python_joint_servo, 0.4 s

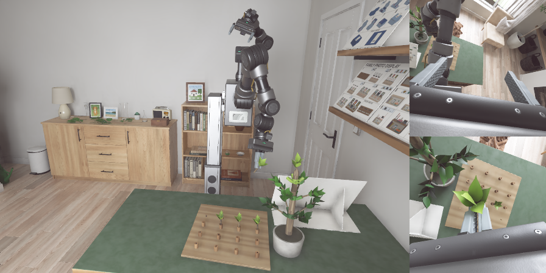R joints -1 133 -62 136 -34 -21 -4, 132 -654 1154, -10 -42 -90, -88 -39 28, 5. L joints 154 -7 -38 77 -59 43 158, 29 -175 1753, -32 -74 -59, -93 13 35, 110. Torso joints 913. Base. Camera -5 -1763 1627, -10 95 -29, 99 10 1
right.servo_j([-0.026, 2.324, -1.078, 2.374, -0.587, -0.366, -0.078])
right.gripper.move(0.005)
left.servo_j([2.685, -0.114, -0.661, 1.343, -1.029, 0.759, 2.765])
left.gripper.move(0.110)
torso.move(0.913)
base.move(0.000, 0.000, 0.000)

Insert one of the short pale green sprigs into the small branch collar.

right.servo_j([-0.257, 2.349, -0.555, 2.156, -0.901, -0.055, -0.192])
right.gripper.move(0.000)
left.servo_j([2.684, -0.116, -0.662, 1.343, -1.028, 0.758, 2.764])
